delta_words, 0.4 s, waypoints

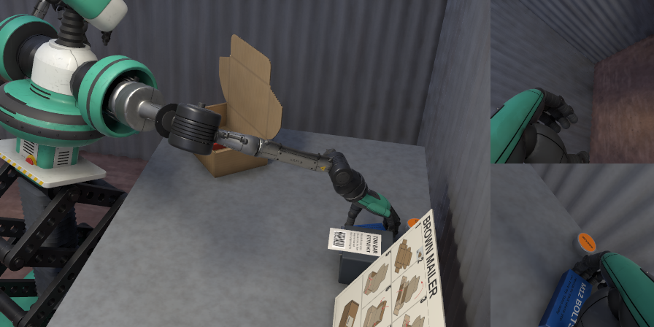R 335 926 1209, 0 100 1, 98 0 21, 80, tips 16 0 124, 21 94 125, 4 94 125, -13 94 122, -27 90 109. L -465 793 2013, 6 97 21, -94 13 -31, 40, tips 15 -19 125, 21 -75 125, 4 -74 125, -12 -75 121, -28 -77 109. Base. Camera 1727, 2 53 85, 100 -4 0

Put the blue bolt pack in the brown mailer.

R left 17 up 73 away 16 ccw 1 close 15t500524500i499488501m500493500r500497501l500500500 L right 0 open 1t500500500m500500500l500500500 B500500500
